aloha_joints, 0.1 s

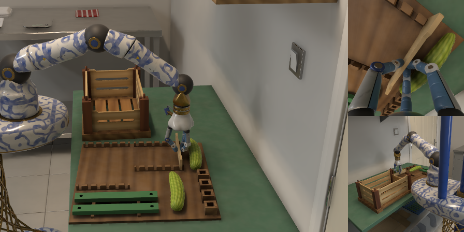R joints 19 60 6 64 -6 56 -8, 633 -163 47, -1 0 -100, 100 -8 -1, 3, tips 0 -13 145, 5 5 142, -6 5 142. Torso joints 572. Base. Camera 345 -1760 956, 15 89 -43, 99 -15 2
[0.328, 1.049, 0.096, 1.119, -0.098, 0.986, -0.147, 0.02, 0.000, -0.013, 0.145, 0.005, 0.005, 0.142, -0.006, 0.005, 0.142, 0.572, 0.000, 0.000, 0.000]

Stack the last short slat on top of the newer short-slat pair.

[0.328, 1.046, 0.096, 1.119, -0.098, 0.988, -0.147, 0.09, 0.000, 0.009, 0.131, -0.014, -0.009, 0.125, 0.015, -0.009, 0.125, 0.572, 0.000, 0.000, 0.000]
